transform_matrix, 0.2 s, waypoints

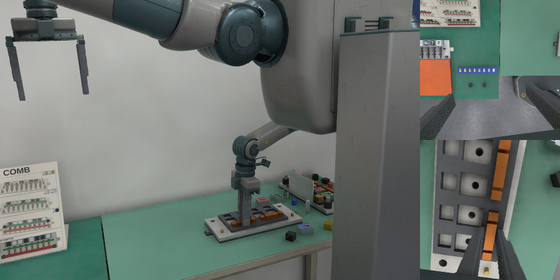R 404 2 44, 1 6 -100, -99 14 0, 22. L 401 529 534, 0 0 -100, 0 -100 0, 128. Base. Camera -500 593 608, 86 -45 -25, -48 -88 -5
right matrix: -0.141 -0.990 0.012 0.404 -0.988 0.141 0.057 0.002 -0.058 -0.003 -0.998 0.044; gripper: 0.022
left matrix: 1.000 0.000 -0.002 0.401 0.000 -1.000 -0.002 0.529 -0.002 0.002 -1.000 0.534; gripper: 0.128
base: 0.000 0.000 0.000

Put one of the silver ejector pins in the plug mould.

right matrix: -0.141 -0.990 0.011 0.404 -0.988 0.141 0.057 0.002 -0.058 -0.003 -0.998 0.057; gripper: 0.031
left matrix: 1.000 0.000 -0.003 0.400 0.000 -1.000 -0.002 0.529 -0.003 0.002 -1.000 0.534
